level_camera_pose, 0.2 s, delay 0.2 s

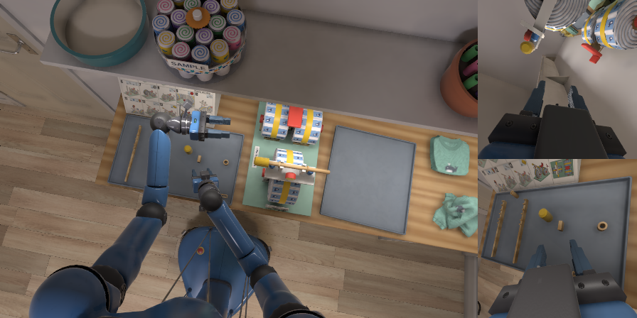R -154 1190 211, -27 78 57, 96 24 14, 49. L -42 972 330, 100 7 -5, 2 34 94, 47. Base. Camera 1312, 0 98 22, 100 0 0
R461798303473578557596524514049 L490743333600507495502534594047 B500500500

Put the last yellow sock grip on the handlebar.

R448807323473577557591503540049
